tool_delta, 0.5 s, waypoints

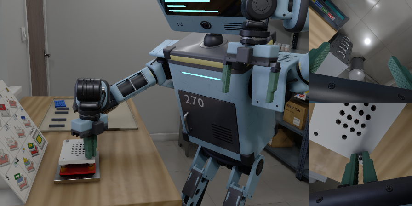R -185 405 841, 1 100 0, 57 -1 82, 9. L 239 154 705, 0 100 0, 70 0 -72, 110. Base. Camera 491, 1 26 96, 100 -5 0

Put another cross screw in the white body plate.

R500500500500501488515 L500500500 B500500500
